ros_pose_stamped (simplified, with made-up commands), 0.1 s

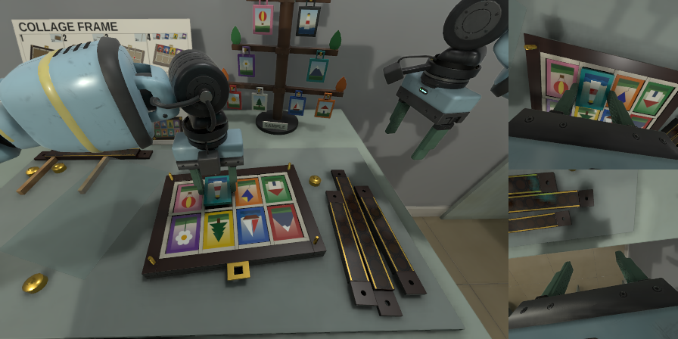R 563 -363 118, 1 -1 -100, 100 1 1, 79. L 534 35 56, -1 0 -100, 1 -100 0, 54. Base. Camera 251 -9 375, 71 -8 -70, -11 -99 0
right_pose: {position: {x: 0.5630, y: -0.3629, z: 0.1181}, orientation: {x: 0.704, y: 0.710, z: 0.000, w: 0.004}}
right_gripper: {position: 0.0792}
left_pose: {position: {x: 0.5338, y: 0.0348, z: 0.0564}, orientation: {x: -1.000, y: -0.003, z: 0.004, w: 0.002}}
left_gripper: {position: 0.0536}
base: {forward: 0.0000, left: 0.0000, turn_left: 0.000}

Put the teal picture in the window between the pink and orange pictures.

right_pose: {position: {x: 0.5630, y: -0.3628, z: 0.1182}, orientation: {x: 0.704, y: 0.710, z: 0.000, w: 0.004}}
left_pose: {position: {x: 0.5326, y: 0.0349, z: 0.0537}, orientation: {x: -1.000, y: -0.002, z: 0.005, w: 0.002}}
left_gripper: {position: 0.0498}
